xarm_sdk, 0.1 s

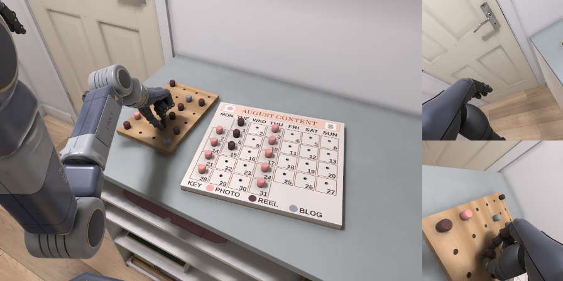R 504 -191 799, 2 -29 -96, 100 7 0, 6, tips 15 32 124, 15 61 125, 6 44 69, -10 40 61, -21 40 55. L 514 208 1006, 0 0 -100, -100 0 0, 96, tips 15 12 123, 21 -106 124, 4 -106 125, -13 -107 122, -28 -104 102. Base. Camera -80 -486 1353, 69 18 -70, 23 -97 -3
right.set_servo_cartesian([503.7, -190.6, 799.1, 179.7, 17.2, 93.8])
right.set_gripper_position(50)
right.move_thumb(15.1, 31.5, 124.2)
right.move_index(15.5, 60.7, 125.4)
right.move_middle(6.3, 43.7, 69.0)
right.move_ring(-10.1, 40.3, 61.0)
right.move_little(-21.0, 40.0, 54.9)
left.set_servo_cartesian([514.2, 207.6, 1005.9, 179.9, 0.0, -90.0])
left.set_gripper_position(850)
left.move_thumb(15.0, 12.0, 123.1)
left.move_index(21.1, -105.7, 124.2)
left.move_middle(4.0, -106.2, 125.3)
left.move_ring(-12.6, -106.9, 121.5)
left.move_little(-28.2, -104.4, 102.2)
base.move(0.0, 0.0, 0.0)

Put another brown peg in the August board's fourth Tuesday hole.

right.set_servo_cartesian([503.3, -190.3, 814.3, 179.8, 17.2, 93.9])
right.set_gripper_position(0)
right.move_thumb(15.9, 40.2, 121.8)
right.move_index(16.4, 53.1, 123.0)
right.move_middle(6.2, 43.7, 66.9)
right.move_ring(-10.1, 40.8, 58.7)
right.move_little(-21.0, 39.9, 53.1)
left.set_servo_cartesian([514.4, 207.5, 1005.8, 179.9, 0.0, -90.0])
